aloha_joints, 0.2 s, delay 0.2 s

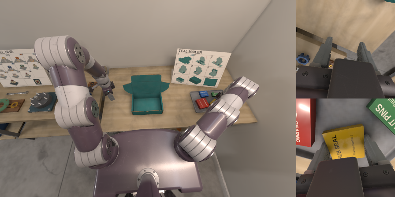R joints 51 81 -9 68 0 39 -87, 391 -594 868, 1 -1 -100, 59 -81 2, 74. L joints 6 36 -1 118 0 28 -78, 426 226 1031, -1 0 -100, -95 -31 1, 56. Torso joints 816. Base. Camera 10 -6 1676, 50 -3 -86, -6 -100 0
[0.106, 0.629, -0.024, 2.056, -0.001, 0.490, -1.359, 0.60, 0.887, 1.416, -0.156, 1.192, 0.000, 0.672, -1.519, 0.79, 0.816, 0.000, 0.000, 0.000]

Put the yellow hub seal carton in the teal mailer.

[0.107, 0.628, -0.024, 2.057, 0.000, 0.489, -1.361, 0.60, 0.883, 1.359, -0.153, 1.239, -0.003, 0.681, -1.523, 0.76, 0.816, 0.000, 0.000, 0.000]
